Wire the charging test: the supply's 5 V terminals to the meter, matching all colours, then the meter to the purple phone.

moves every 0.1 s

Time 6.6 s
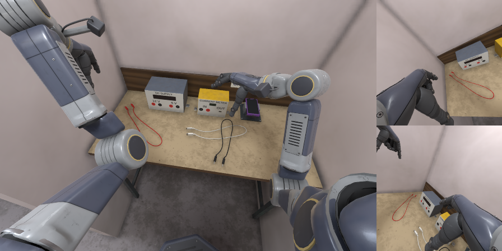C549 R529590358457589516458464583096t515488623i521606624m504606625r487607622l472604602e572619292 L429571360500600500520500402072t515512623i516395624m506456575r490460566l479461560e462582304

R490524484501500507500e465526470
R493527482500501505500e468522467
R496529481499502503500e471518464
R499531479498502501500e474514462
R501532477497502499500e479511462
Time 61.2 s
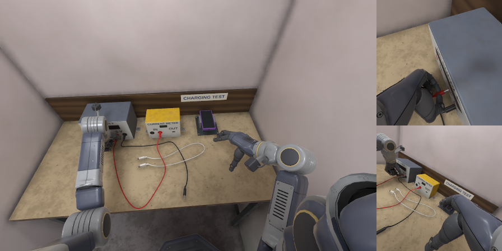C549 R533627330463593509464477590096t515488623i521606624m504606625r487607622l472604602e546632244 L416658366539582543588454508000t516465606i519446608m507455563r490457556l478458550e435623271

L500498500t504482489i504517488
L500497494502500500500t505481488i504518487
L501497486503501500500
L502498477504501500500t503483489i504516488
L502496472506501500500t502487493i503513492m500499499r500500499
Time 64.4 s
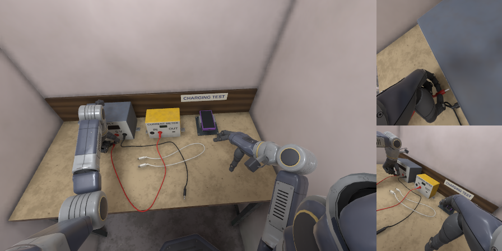C549 R533627329463593509464477590096t515488623i521606624m504606625r487607622l472604602e546632244 L416658359545588515587453513000t518465606i521446608m507454562r490457555l478458550e433617280

L499499511
L499499512
L499499509
L500499506
hold
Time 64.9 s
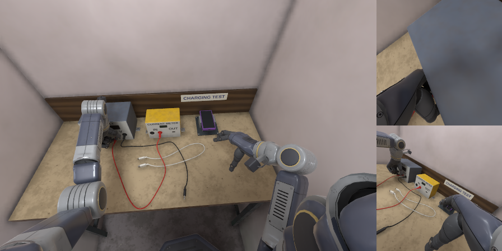C549 R533627329463593509464477590096t515488623i521606624m504606625r487607622l472604602e546632244 L416658365545588514588454513000t518465606i521446608m507454562r490457555l478458550e432613285

L500499500
hold
hold
L500499503t501489494i500511493m500501501l500500501
L500498506501500500500
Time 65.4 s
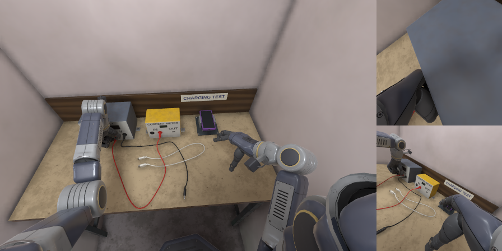C549 R533627329463593509464477590096t515488623i521606624m504606625r487607622l472604602e546632244 L416658366545588514588454513000t518465606i521446608m507455562r490457555l478458550e432612286

L500497507t502486492i501514490
L500497507t502483490i501516488
L500497508501500501500t503481488i502518486
L500497508502501501500t505479486i504520484
L500497509t506477485i505522482
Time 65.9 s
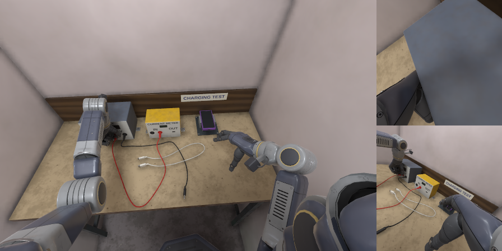C549 R533627330463593509464477590096t515488623i521606624m504606625r487607622l472604602e546632245 L415658369544588514588454512000t515464605i519446608m507455563r490457555l478458551e432610288

L500497508t506476484i505523481
hold
Li506523480
hold
hold
L500497504
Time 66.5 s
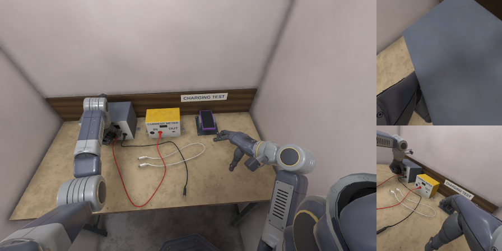C549 R532627330463593509464477590096t515488623i521606624m504606625r487607622l472604602e546633245 L416658370544588515588454512000t515464605i519446608m507455563r490457555l478458551e432610289

L500498502
L500498501
L500499499500500500500
L501499498
L501499498
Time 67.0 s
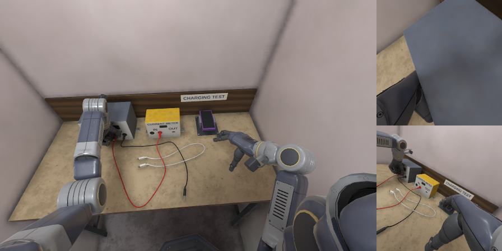C549 R533627330463593509464477590096t515488623i521606624m504606625r487607622l472604602e546632244 L416658368544588515588454512000t516464605i519446608m507455563r490457555l478458551e432611287

hold
Lt505480487i505521483m500499499
Lt504484491i504517487m500499498r499499499l500499499
Lt503488494i503514491
Lt502492496i502509494r500500499l500500499
Lt501497499i501504498m500500501r500501500l500501500
L500499501t500501500i499500500r501501501l500501501
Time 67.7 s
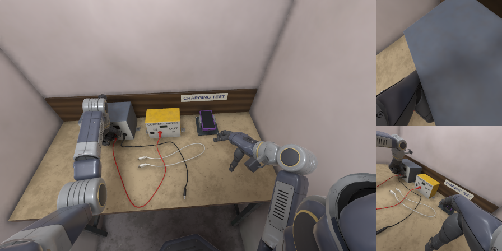C549 R533627329463593509464477590096t515488623i521606624m504606625r487607622l472604602e546632244 L416658368544588515588454512000t517465606i520446608m507454561r490456554l477457550e433611287

Lt500502500i499498500
L500499500t500503500i499497500
L499497499t500504500i500496499
L498494498t500507500i499490499m500501505r500501504l500500503
L495488497t501503500i499492499m500502507l501502505
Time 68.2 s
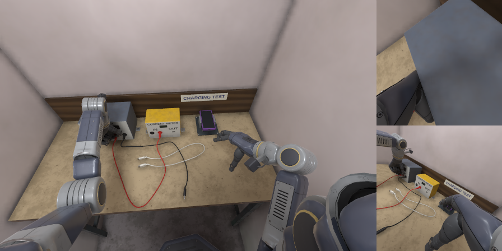C549 R533627329463593508464477590096t515488623i521606624m504606625r487607622l472604602e546632244 L415657368544588515588454512008t517470606i518439608m507455563r491457556l477458551e432610287

L493483495500501500500i499495500m500500507r499502507l501502506
L500482488501506501500m500500506r499501504l501501503
L510483482501513502500m500501505l501500502e498513485
L516488481502521503500m500501504r500500502l501500502
L518493484503526504500l500500502
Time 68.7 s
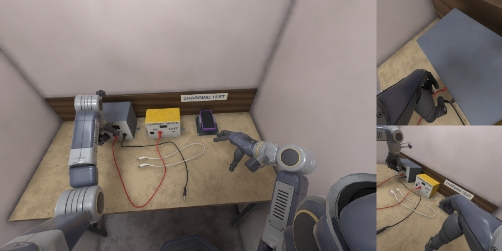C549 R533627329463593509464477590096t515488623i521606624m504606625r487607622l472604602e546632244 L417648362544589509590457493011t518471606i517434608m507457573r490459563l479460557e431615282

L519496485504528503500r500500502
L520496486505529502500r500500502l500501501
L521497486505529502500
L523497485505529502500
L525498484506529501500r500501501
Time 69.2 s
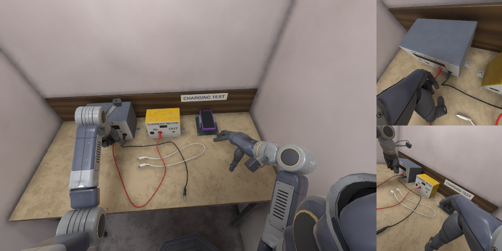C549 R533627329463593509464477590096t515488623i521606624m504606625r487607622l472604602e546632244 L428647354539592494574464444011t518471606i517434608m507456574r490459565l478461559e432623270

L526498483506529500500
L527499483505529500500
L528500483505528499500
L529500483505528498500
L530500483505529497500
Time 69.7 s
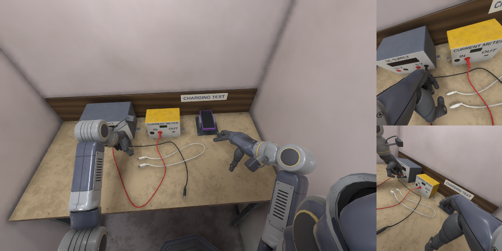C549 R533627329463593509464477590096t515488623i521606624m504606625r487607622l472604602e546632244 L442646345534593484538471412011t518471606i517434608m507456574r490460566l478461559e435628260

L531501482505529497500
L531501482505529497500
L531501483504529496500
L531502483503529495500
L531503483503528495500
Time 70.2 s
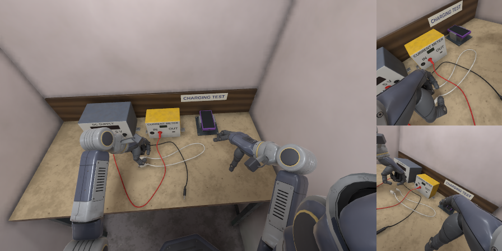C549 R532627330463593509464477590096t515488623i521606624m504606625r487607622l472604602e546632244 L460647335528592474478479405011t518471606i517434608m507456574r490460566l478461559e436630255

L530503483503528495500
L530503484502529495500
L529503485501529494500
L528504485501528494500
L527505485501528494500
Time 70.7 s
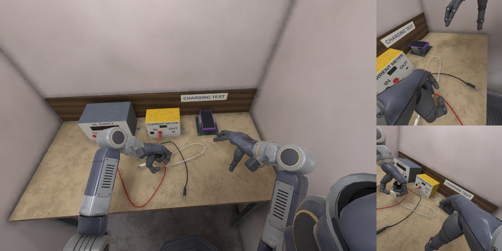C549 R532627330463593509464477590096t515488623i521606624m504606625r487607622l472604602e546632244 L476649326520591464430487430011t518471606i517434608m507456574r490460566l478461559e436629258

L526504486500529494500
L525504487499529494500e497491521
L523505488498528495500
L521506488497528495500
L521507488497527495500
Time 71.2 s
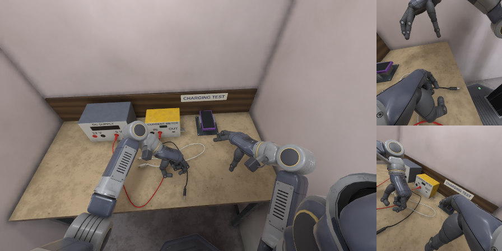C549 R532627330463593509464477590096t515488623i521606624m504606625r487607622l472604602e546632244 L489652319506588454403495478011t518471606i517434608m507456574r490460566l478461559e436625269

L520508489497524495500
L518511490498517497500
L514512492499510499500
L507508495500505499500
hold
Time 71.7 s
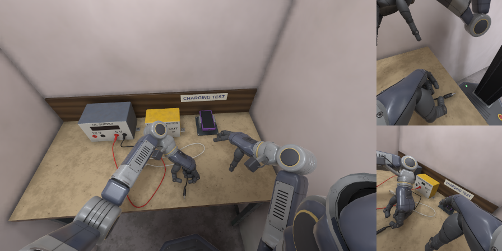C549 R532627329463593509464477590096t515488623i521606624m504606625r487607622l472604602e545632244 L497658314496587450400500507011t518471606i517434608m507456574r490460566l478461559e440621276

L500500499
L500500499500499500500
hold
L499505496500500500500
L499512491500501500500
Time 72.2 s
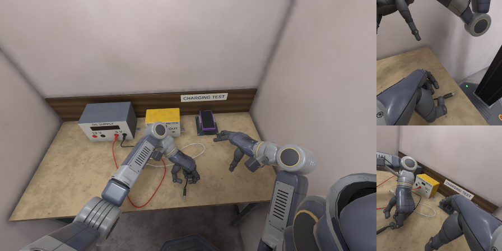C549 R532627329463593509464477590096t515488623i521606624m504606625r487607622l472604602e546632244 L497659314497587450400500507011t518471606i517434608m507456574r490460566l478461559e440621275

L500517488
L500519488t500496500i501504500
L499516489500501500500t500495500i501505500
L499511492i501505500
L499506496i500505500
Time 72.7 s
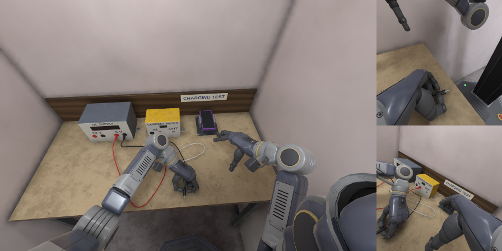C549 R532627330463593509464477590096t515488623i521606624m504606625r487607622l472604602e546632244 L497668308496587450400500508004t518467606i518439608m507456574r490460566l478461559e440624271

Li500505500
Lt500499500i500505500
Lt499498500i500505500
Lt500498499i501503499
Lt501490495i502509495m500500498r500499498l501499498
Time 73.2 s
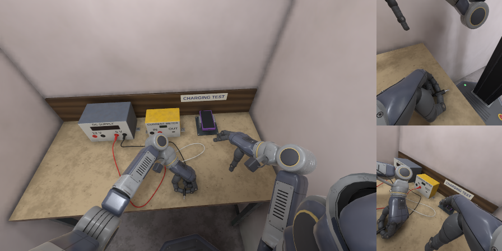C549 R532627330463592509464477590096t515488623i521606624m504606625r487607622l472604602e545632244 L497668308496587450400500508001t518466606i519444608m507456574r490460566l478461559e440624271

L500500499t502483490i504515490m500500497r500500497
L502493504t502482489i503516488m500500497r500500497l501499497
L504486510500498500500t502482490i503516489m500500497r500500497
L503479517500492501500t502486493i503513492m500500497r500500497l501500498
L501475522500485502500t501491496i502509495m500500497r500500497l500500498
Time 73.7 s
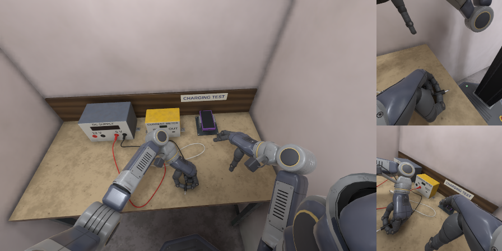C549 R532627330463593509464477590096t515488623i521606624m504606625r487607622l472604602e545632244 L498663313498586450400499503000t518464606i519444608m507456569r490460562l479460556e441623273

L498478521500477503500m500500497r500500497l500500498
L495484517499472504500m500500497l500500498
L493488514498470504500m500500497r500499497l500499498
L493490513498469504500i499510494m500500497l500499498
L493491512498469504500t502488494i499512493r500499498l500499498
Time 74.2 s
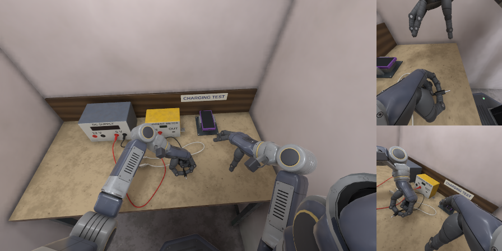C549 R533627329463593509464477590096t515488623i521606624m504606625r487607622l472604602e546632244 L497655322515586451409493459000t517464606i521445608m507456565r490459558l479459553e439626267

L491492513497469504500t503486492i501513492m500499498r500499498
L490493513497469503500t503484490i503515490l500499499
L489493513497469503500t502486492i501513491r499499499
L489494512496470503500t502487493i502512492r499499499
L489495511495470502500t502490495i502509495m500500499
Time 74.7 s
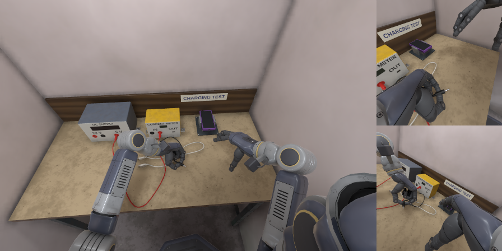C549 R532627330463593509464477590096t515488623i521606624m504606625r487607622l472604602e546632244 L492650331538585463453483413000t518464606i519445608m507455563r490458556l478458551e440630258

L488495511495469501500t502491495r500498499
L487496511496469501500
L486497510496470500500r500499500
L486497510496470500500t501490495i500510494m500500501
L486499510495469499500t501491496i500509495
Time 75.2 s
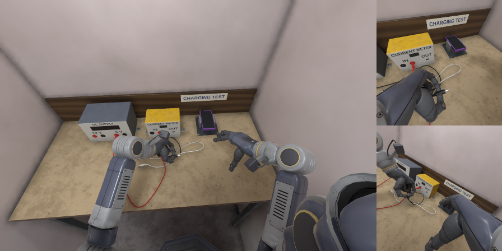C549 R532627330463593509464477590096t515488623i521606624m504606625r487607622l472604602e546632244 L485648338553583483509474404000t518464606i519445608m507455562r490457556l478458551e442631252

L486499509495469498500t501490495i501509494
L485500508496469498500t501491496i502509495
L485500508496469498500t501490495i502509494
L485501507496470497500t501491496i502508495
L486502507497470497500t502490495i502509494
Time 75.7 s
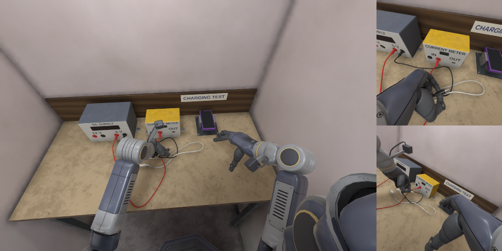C549 R532627330463593509464477590096t515488623i521606624m504606625r487607622l472604602e546632244 L478648344559580507555466423000t518464606i519445608m507455563r490457556l478458551e443632250

L485503506497469497500t501491496i501509495
L485503505498469496500i501509495
L485503504498469496500
L485504503498469495500
L484506503499470495500
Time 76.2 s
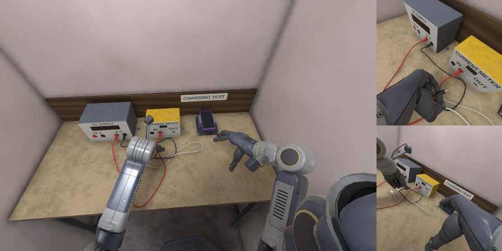C549 R532627330463593509464477590096t515488623i521606624m504606625r487607622l472604602e546632244 L469650348552577537585458467000t518464606i519445608m507455563r490457556l478458551e445632252

L482509502500473496500
L480510500500481498500
L480511498500489499500
L487507498500495499500
hold
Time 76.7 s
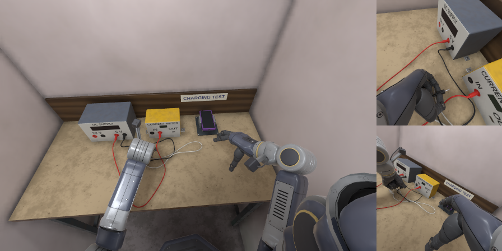C549 R532627330463593509464477590096t515488623i521606624m504606625r487607622l472604602e546632244 L459655350539575553589454500000t518464606i519445608m507455563r490457556l478458551e445632251

hold
hold
hold
hold
hold
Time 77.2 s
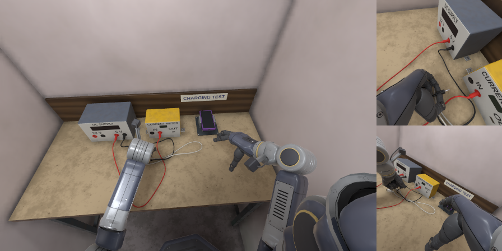C549 R532627330463593509464477590096t515488623i521606624m504606625r487607622l472604602e546632244 L459656350539575553588453500000t518464606i519445608m507455563r490457556l478458551e445632251

hold
hold
L499500506499500500500
L499501513497500500500e497495519
L498503519493500499500
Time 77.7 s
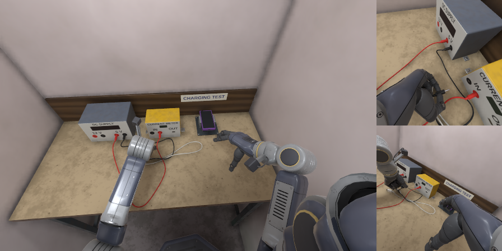C549 R532627330463593509464477590096t515488623i521606624m504606625r487607622l472604602e546632244 L459656353539576552588453501000t518464606i519445608m507455563r490457556l478458551e445631255

L498504522490499499500
L499503521491500499500
L499501518494500499500
L499500513
L499499509
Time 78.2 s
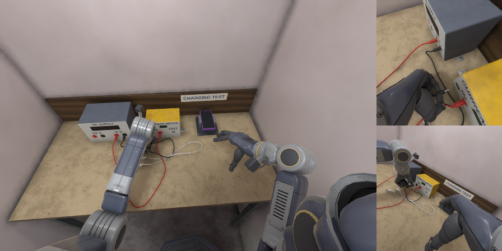C549 R532627329463593509464477590096t515488623i521606624m504606625r487607622l472604602e546632244 L458658363541582541588452508000t518464606i519445608m507455563r490457556l478458551e445625270

hold
L500499501
hold
hold
L499500505
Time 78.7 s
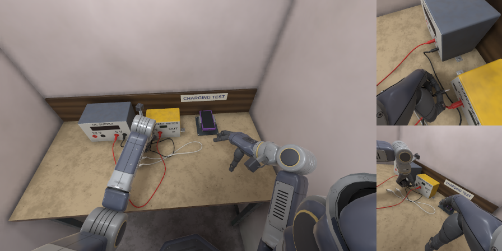C549 R532627329463593509464477590096t515488623i521606624m504606625r487607622l472604602e546632244 L458658364541581542588452508000t518464606i519445608m507455563r490457556l478458551e446624271

L499501510
L499500511499500500500
L499499509
hold
hold
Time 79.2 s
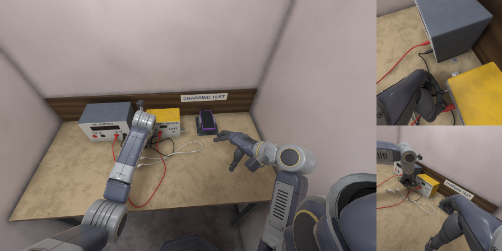C549 R532627329463593509464477590096t515488623i521606624m504606625r487607622l472604602e546632244 L458658369541582541588453508000t518464606i519445608m507455563r490457556l478458551e446621276

L499500500t503489494i502510493
Lt502491496i501509495
Lt503490495i502510494
Lt503488494i503511493
L499499501t503483490i503515489
L499499504501500500500t504478486i505520485
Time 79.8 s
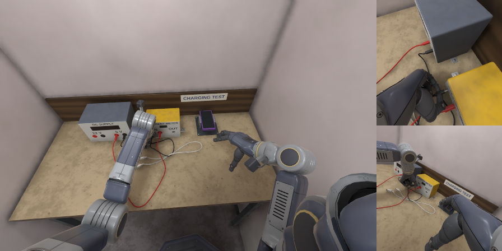C549 R532627330463592509464477590096t515488623i521606624m504606625r487607622l472604602e546632244 L458658369541582541588453508000t518464606i519445608m507455563r490457556l478458551e446621276

L499498506t504476484i505522483
L499497508t505475482i506523481
L498497507501500500500
L498497508
L498497509
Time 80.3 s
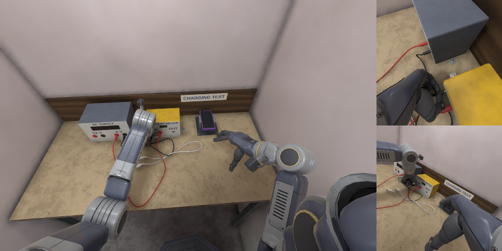C549 R532627330463592509464477590096t515488623i521606624m504606625r487607622l472604602e545632245 L457658372541582541588453508000t517463606i519445608m507455563r490457556l478458551e446620278

L498496510
L498497509502500500500
Lt505476482
hold
hold
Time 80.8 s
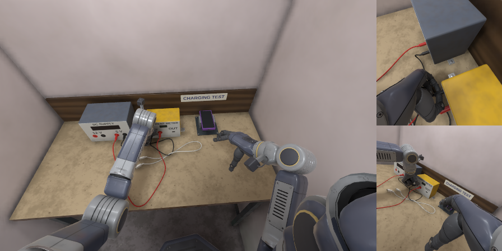C549 R532627330463592509464477590096t515488623i521606624m504606625r487607622l472604602e545633245 L457658373540581542588453507000t516463606i519444608m507455563r490457556l478458551e446620279

L499497505
L499498503
L499499501500500500500
L500499499
L500500498
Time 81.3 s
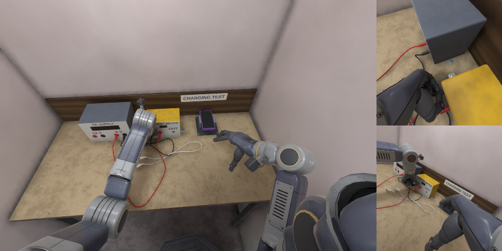C549 R532627330463593509464477590096t515488623i521606624m504606625r487607622l472604602e546632244 L458658373540581542588453507000t516463606i519444608m507455563r490457556l478458551e446620278

L500500497
hold
Lt503479485i505520484m500500499
Lt502483489i504517488m500499498r500499498l500499499
Lt502487492i503513491
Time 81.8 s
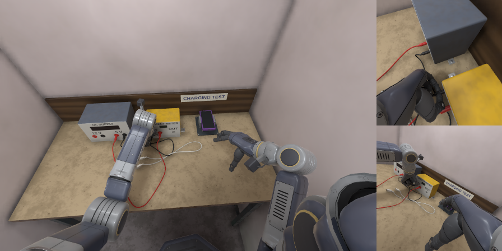C549 R532627329463593509464477590096t515488623i521606624m504606625r487607622l472604602e546632244 L458658372540581542588453507000t517463606i519445608m507455562r490457556l478458551e446621277

Lt501489494i502512493r500500499l500500499
Ri499500500m500493500r500499500 Lm500500501
Ri497500500m500467494r500480501l501492504
Ri495500500m501444473r501448487l503463506
Ri495500500m502449457r502437457l507439486
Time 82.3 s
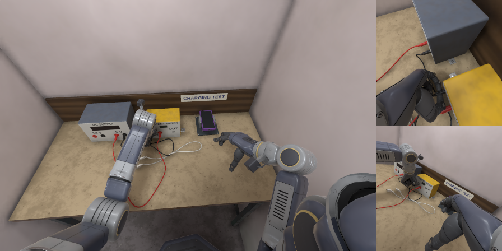C549 R532627329463593509464477590086t515488623i518605624m505572618r488583622l473592608e546632244 L458658371540581542588453508000t518464606i522444609m507454562r490457554l478458550e446621277

Rm501472460r502457447l506446460
Rr502485460l505472455
Rm501498492r501499486l501496473
Rm501499495r500500498l500500491
Rr500500498
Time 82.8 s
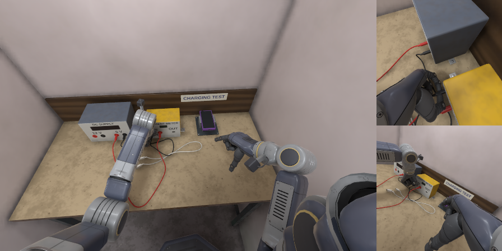C549 R532627329463593509464477590072t515488623i515605624m506544578r490540569l479539564e546632244 L458658371540581542588453508000t518464606i522444609m507454562r490457554l478458550e446621277

Rm500500497r500501497l500500498 Lt501485491i500514489r500500501l501501501
Rr500500498 Lt501484490i500516488
Rt500502501i500494502r500500499l500501497 Lt502485491
R492500500499499500500t500511501i500484500r500500499 L500500499t502494497i502507496
R482501502498497501500t500512501i500484498 L500499500t501501500i503500501r500500499l500499499
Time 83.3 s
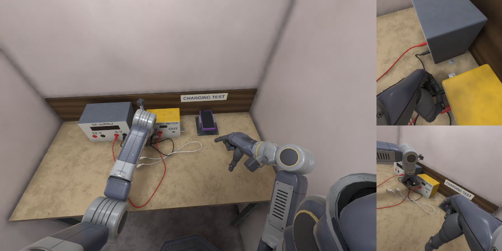C549 R532627329463593508464477591069t515489623i515602625m506544574r490540567l479539561e546632244 L458658372540581542588453507000t517464606i519445608m507454562r490457556l478459551e446621277

R471504504497496501500t500513501i500488495 Lt501502500i503498501
R461507506496496501500i501489484 Lt500504500i501497500
R455510507496496501500i501489485 L499497499t500505502i501496500
R452512507496496501500t500501497i501490489 L497495497t500507500i499490499m500501504r500502502l500501501
R451512506497496501500t500505493i501490496 L495491494t500503500i498493499m500501506r500502506l501502505
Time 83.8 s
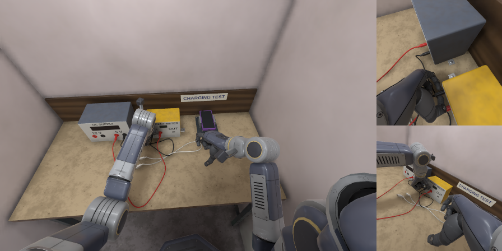C549 R510632333461592497457484589041t515504625i516576608m506544574r490540566l479539560e549633249 L457657372540581542588453507009t518470607i522439609m507455563r490457555l478458550e446621277

R451513506497496501500t500510486i501489500 L493486491i497496499r500502505l501503507
R451514507497496501500t501511484i501495500 L490480483500503501500m500500506r500501507l501501504
R452515507497497501500t501510488i501495500 L488477474499508503500i498500500m499500505
R452515507497497501500t501509494 L488479469499516507500m499501505r500500504l500500502
R452516507498496501500t501510498 L488481467500524511500m500501503r500500502
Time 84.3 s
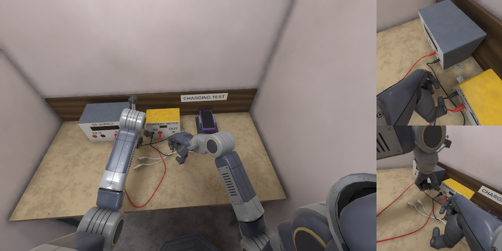C549 R483640337460591488450489586021t517519607i518566608m506544574r490540566l479539560e549633260 L452647361541584536590458496011t518471606i518435608m506456572r490460564l478460556e443624270

R453517507497496502500t500506499i500498499 L487482465501527512500r500500502
R454519507497497502500t500508497i501490495m500500498r500500498l500500498 L487482464501527512500m500500501l500500502
R457520506497497501500t500502500i499500500m499500500r499500500l501500500 L486483462502528512500
R461521506496496501500t501502500m500500501r500500501 L486484461504528512500
R471521505m500500501r500500501l500500501 L487485460506528511500
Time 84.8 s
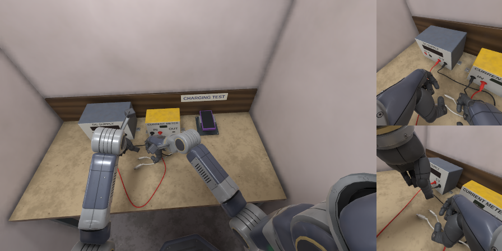C549 R459651341460589479444494582010t517528606i518563607m506544574r490540566l479539559e543631274 L444638340535591520583479448011t518471606i518435608m506456574r490460566l478460559e440631252

R482519503499499500500i500502501 L487485460507528510500
R493512501t500501500 L487485461507528510500l501501501
R499503500 L488487463508528509500
L489489466510528508500
L489490468510528507500
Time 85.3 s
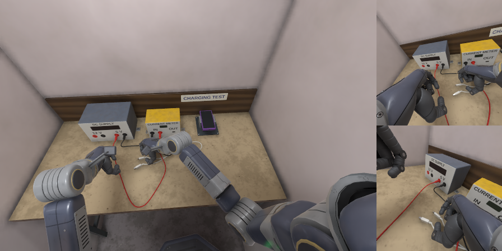C549 R454657342461589477443495582010t518529606i518565608m506544574r490540566l478539560e542630277 L437631322529594517551500414011t518471606i518435608m506456574r490460566l479461560e448633229

L490492473510527506500
L492493478511526505500
L495495483509521503500
L497497487507516502500
L498498493504510501500
